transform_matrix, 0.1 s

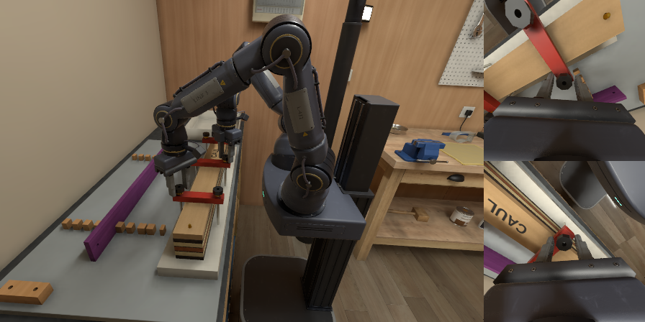R 330 0 187, 0 -1 -100, -76 65 0, 41. L 446 220 187, 0 1 -100, 57 82 0, 41. Base. Camera 255 778 590, 2 -88 -47, -100 -4 4
right matrix: -0.651 -0.759 0.001 0.330 -0.759 0.651 -0.005 0.000 0.003 -0.004 -1.000 0.187; gripper: 0.041
left matrix: -0.823 0.568 -0.003 0.446 0.568 0.823 0.005 0.220 0.006 0.003 -1.000 0.187; gripper: 0.041
base: 0.000 0.000 0.000

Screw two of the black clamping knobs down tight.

right matrix: -0.650 -0.760 0.000 0.329 -0.760 0.650 -0.005 0.000 0.004 -0.004 -1.000 0.187; gripper: 0.001
left matrix: -0.820 0.572 -0.004 0.446 0.572 0.820 0.005 0.220 0.006 0.002 -1.000 0.188; gripper: 0.001
